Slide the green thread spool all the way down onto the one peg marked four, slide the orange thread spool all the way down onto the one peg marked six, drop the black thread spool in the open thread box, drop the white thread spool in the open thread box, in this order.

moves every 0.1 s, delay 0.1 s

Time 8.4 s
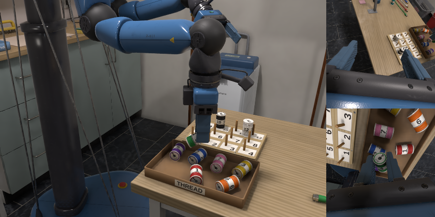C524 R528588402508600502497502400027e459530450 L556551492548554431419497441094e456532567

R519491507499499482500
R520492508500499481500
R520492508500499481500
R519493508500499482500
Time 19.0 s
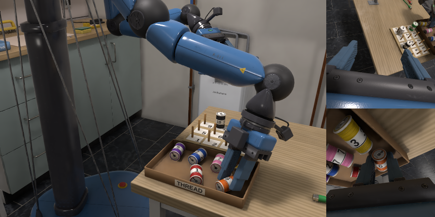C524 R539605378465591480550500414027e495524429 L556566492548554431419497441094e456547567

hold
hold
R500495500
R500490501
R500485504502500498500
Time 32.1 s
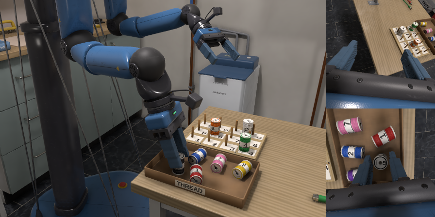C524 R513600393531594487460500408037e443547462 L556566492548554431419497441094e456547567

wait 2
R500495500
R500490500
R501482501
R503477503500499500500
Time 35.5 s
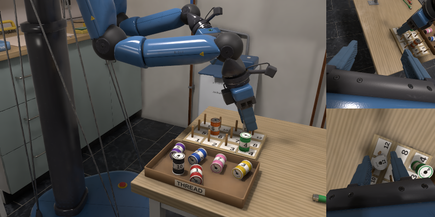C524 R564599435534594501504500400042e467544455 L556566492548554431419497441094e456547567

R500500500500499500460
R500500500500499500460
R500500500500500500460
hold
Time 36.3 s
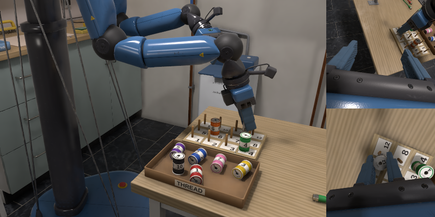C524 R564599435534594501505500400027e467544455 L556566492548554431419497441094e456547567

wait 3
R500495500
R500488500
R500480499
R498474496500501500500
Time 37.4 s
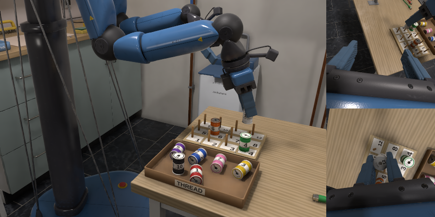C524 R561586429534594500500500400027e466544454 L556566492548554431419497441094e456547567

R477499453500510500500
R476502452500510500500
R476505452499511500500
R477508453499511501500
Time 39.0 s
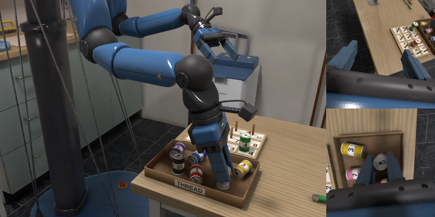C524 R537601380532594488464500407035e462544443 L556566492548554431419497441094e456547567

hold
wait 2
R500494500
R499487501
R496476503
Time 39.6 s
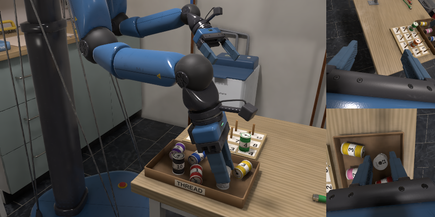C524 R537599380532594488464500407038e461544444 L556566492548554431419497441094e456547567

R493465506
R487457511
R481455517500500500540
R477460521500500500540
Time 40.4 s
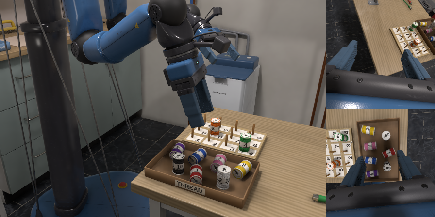C524 R523571392532594487464500407082e452547452 L556566492548554431419497441094e456547567

R498500502500500500500
hold
hold
hold
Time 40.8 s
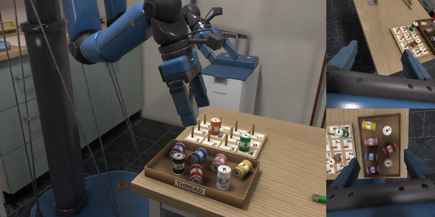C524 R522571393532594488464500407094e452547453 L556566492548554431419497441094e456547567

hold
hold
hold
hold
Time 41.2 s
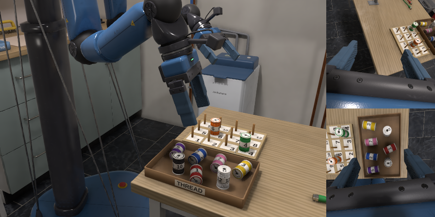C524 R522571393532594488464500407094e452547453 L556566492548554431419497441094e456547567

hold
hold
hold
hold
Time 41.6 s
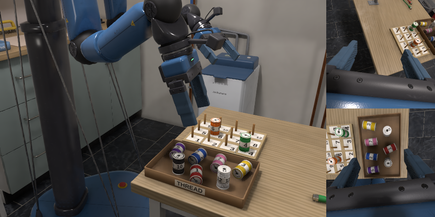C524 R522571393532594488464500407094e452547453 L556566492548554431419497441094e456547567

done
